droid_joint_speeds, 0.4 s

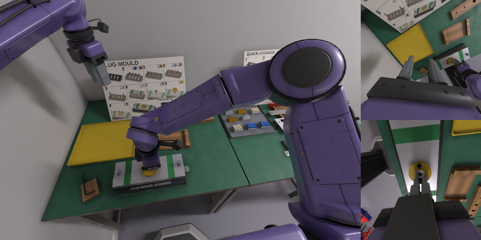R joints 128 4 59 108 105 67 150, 373 43 87, 0 0 -100, 100 8 0, 9. L joints 126 21 66 55 -13 -126 -146, 599 181 321, 0 0 -100, -65 -76 0, 38. Torso joints 681. Base. Camera 128 -13 595, 66 -11 -74, -17 -99 0

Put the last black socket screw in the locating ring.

[0.03, -0.03, -0.02, 0.00, 0.04, -0.04, 0.12, 1.00, 0.00, 0.00, 0.00, 0.00, 0.00, 0.00, 0.00, 0.60, 0.001, 0.000, 0.000, 0.000]
